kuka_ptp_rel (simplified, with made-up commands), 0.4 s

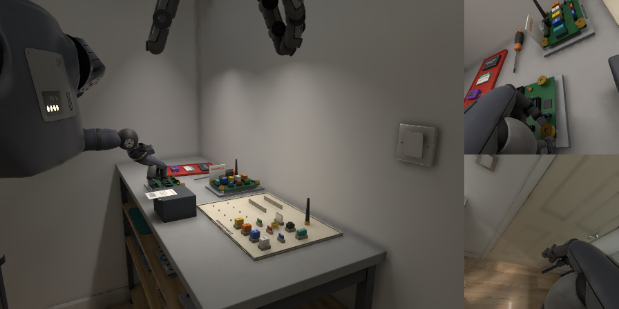R joints 118 73 -77 131 91 -95 58, 399 -269 454, 0 0 -100, 100 0 0, 96, tips 15 -12 123, 21 106 124, 4 106 125, -13 107 122, -28 104 102. L joints -54 21 48 120 32 -52 27, 185 567 42, 0 0 -100, -69 -72 0, 8, tips 17 -30 124, 16 -62 125, 7 -44 64, -10 -40 58, -21 -41 52. Torso joints 819. Base. Camera 389 -574 414, 6 97 -21, 100 -6 0

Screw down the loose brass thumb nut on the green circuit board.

R: PTP_REL {A1 0.10, A2 -0.06, A3 0.06, A4 0.13, A5 0.09, A6 -0.10, A7 0.17}
L: PTP_REL {A1 0.38, A2 -0.33, A3 0.41, A4 -0.15, A5 0.79, A6 -0.22, A7 -1.48}
L: GRIP(13.4)
L: SET_thumb({thumb_x 0.7, thumb_y 7.5, thumb_z 1.2})
L: SET_index({index_x -0.5, index_y -6.2, index_z 1.2})
L: SET_middle({middle_x 0.1, middle_y 0.0, middle_z 1.2})
L: SET_little({little_x -0.3, little_y 1.0, little_z 1.3})
